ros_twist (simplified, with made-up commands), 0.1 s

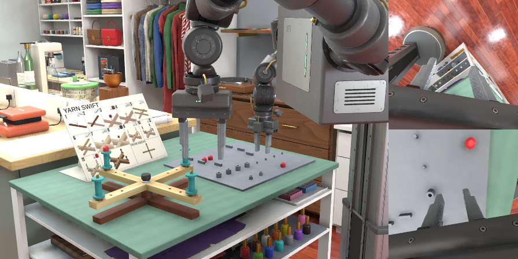R 69 -555 91, 0 0 -100, -70 72 0, 35. L 401 259 335, 0 0 -100, 96 -27 0, 60. Base. Camera 509 1137 600, -10 -97 -24, -99 11 -1

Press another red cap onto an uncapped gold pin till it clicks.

right_twist: {linear: {x: -0.201, y: -0.027, z: -0.080}, angular: {x: 0.00, y: 0.00, z: 0.00}}
right_gripper: {position: 0.035}
left_twist: {linear: {x: 0.000, y: 0.000, z: 0.000}, angular: {x: 0.00, y: 0.00, z: 0.00}}
left_gripper: {position: 0.060}
cmd_vel: {linear: {x: 0.000, y: 0.000}, angular: {z: 0.00}}
